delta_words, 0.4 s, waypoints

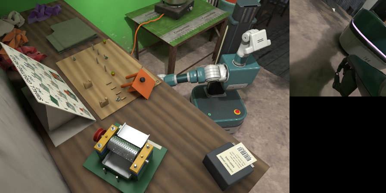R 227 1514 1156, 2 100 1, 100 -2 4, 4, tips 18 33 107, 18 58 109, 6 45 63, -11 42 56, -22 42 51. Base. Camera 1556, -1 77 64, 100 2 0

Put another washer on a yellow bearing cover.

R up 98 close 4t500504497i501495497m500499500r500500500l500500500 B500500500
